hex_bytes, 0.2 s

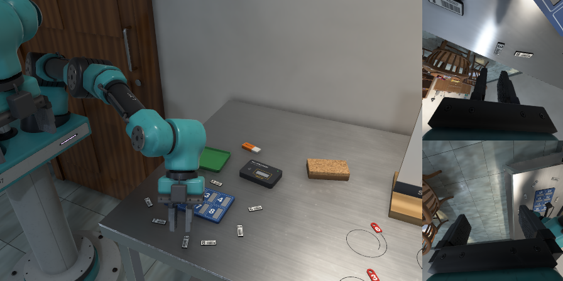R -341 316 512, 0 100 0, 47 0 88, 94. L -80 558 534, -4 86 -51, 100 1 -7, 23. Camera 624, -1 54 84, 100 3 0

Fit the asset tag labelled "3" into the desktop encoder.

80080080080080080000080F7FE82C8037F8827C1D
